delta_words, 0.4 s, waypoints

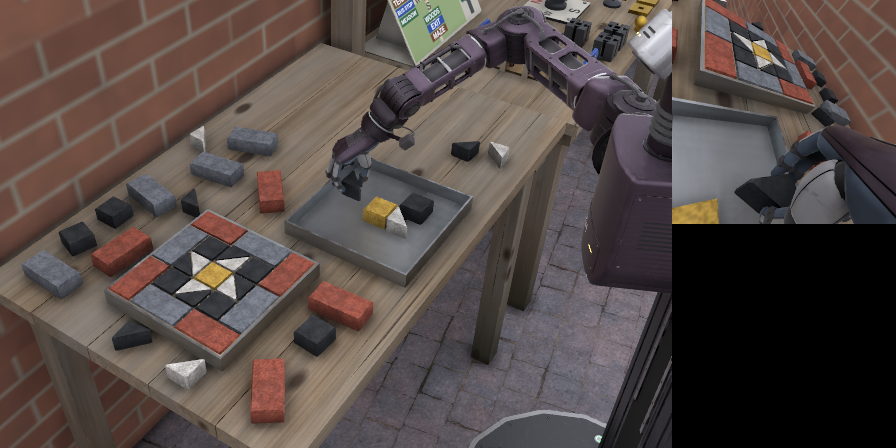R 28 928 1199, 0 100 1, -98 0 -20, 24, tips 12 21 104, 20 56 105, 4 57 105, -8 35 47, -18 34 43. Base. Camera 1002, 0 65 76, 100 0 0

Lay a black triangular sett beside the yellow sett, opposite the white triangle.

R right 1 down 30 tipnear 1 tipright 1 close 15t501513497i499493498m500494498r500499501l500500500
